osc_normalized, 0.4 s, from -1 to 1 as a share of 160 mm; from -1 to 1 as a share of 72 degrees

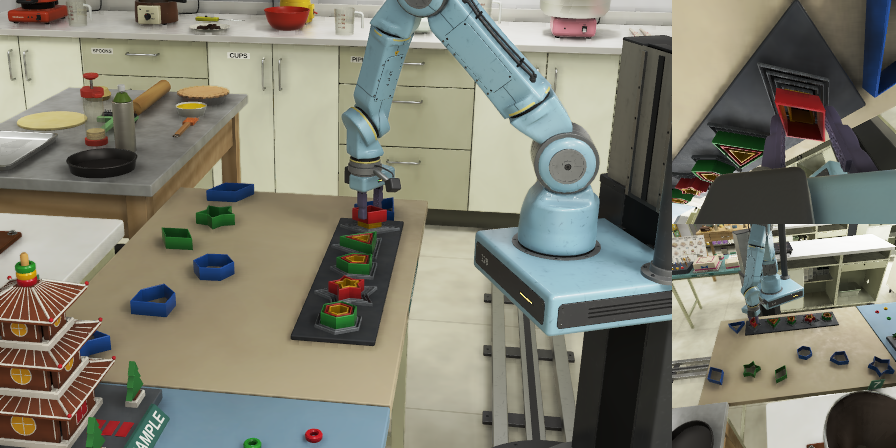R 368 -255 852, 0 0 -100, -83 -55 0, 38. Base. Camera 919 1495 1527, -25 -90 -36, -96 27 0

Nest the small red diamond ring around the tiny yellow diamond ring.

[0.001, -0.001, -0.109, 0.000, 0.000, 0.000, 0.09, 0.000, 0.000, 0.000]
